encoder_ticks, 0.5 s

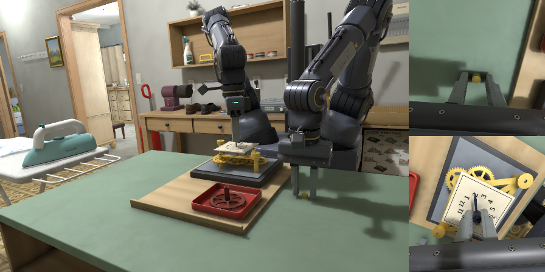R joints -30 29 -4 97 -18 64 95, 433 -64 117, 0 0 -100, -86 -50 0, 13. L joints -10 42 -1 88 -23 55 22, 521 151 18, 0 -1 -100, -1 -100 1, 28. Torso joints 484. Base. Camera 1162 298 311, -82 -53 -22, -53 85 -8
1710,2379,2003,3157,1842,2772,3133,13,1938,2530,2032,3052,1787,2670,2302,28,484,0,0,2048

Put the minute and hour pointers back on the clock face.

1715,2392,2000,3172,1839,2743,3135,0,1939,2535,2030,3055,1786,2662,2303,28,484,0,0,2048
